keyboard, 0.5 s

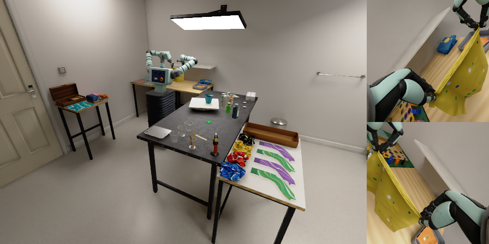R -7 484 2899, 0 100 0, 26 0 96, 0, tips 12 29 105, 18 39 105, 4 41 105. L -188 485 2994, 0 100 0, -63 0 -78, 0, tips 12 -33 105, 18 -41 105, 4 -39 106. Base. Camera 1615, 0 45 89, 100 0 0

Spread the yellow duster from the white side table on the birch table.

B 44 -5 -0.2
